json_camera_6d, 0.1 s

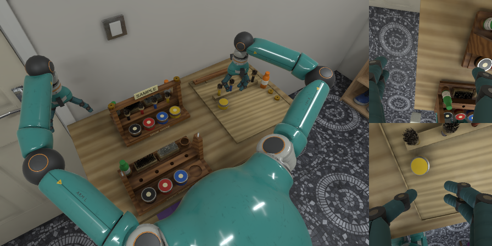R 224 -159 1102, 1 62 79, 96 -22 16, 41, tips 0 -30 146, 12 29 147, -12 29 146. L -422 -18 905, 1 61 79, 82 -46 34, 126, tips 0 75 145, 12 -74 147, -12 -74 147. Base. Camera 924, -1 -61 -79
{"right": {"position": [0.224, -0.159, 1.102], "rotation": [-0.268, -0.756, 0.598, 0.963, -0.217, 0.158], "gripper": 0.041, "thumb": [0.000, -0.030, 0.146], "index": [0.012, 0.029, 0.147], "middle": [-0.012, 0.029, 0.146]}, "left": {"position": [-0.422, -0.018, 0.905], "rotation": [-0.576, -0.640, 0.508, 0.817, -0.462, 0.345], "gripper": 0.126, "thumb": [0.000, 0.075, 0.145], "index": [0.012, -0.074, 0.147], "middle": [-0.012, -0.074, 0.147]}, "base": [0.000, 0.000, 0.000]}

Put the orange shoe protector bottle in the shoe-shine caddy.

{"right": {"position": [0.271, -0.188, 1.128], "rotation": [-0.269, -0.758, 0.595, 0.963, -0.221, 0.155], "gripper": 0.041, "thumb": [0.000, -0.030, 0.145], "index": [0.012, 0.029, 0.147], "middle": [-0.012, 0.028, 0.146]}, "left": {"position": [-0.422, -0.018, 0.906], "rotation": [-0.576, -0.640, 0.509, 0.817, -0.461, 0.345], "gripper": 0.126, "thumb": [0.000, 0.075, 0.145], "index": [0.012, -0.074, 0.147], "middle": [-0.012, -0.074, 0.147]}, "base": [0.000, 0.000, 0.000]}
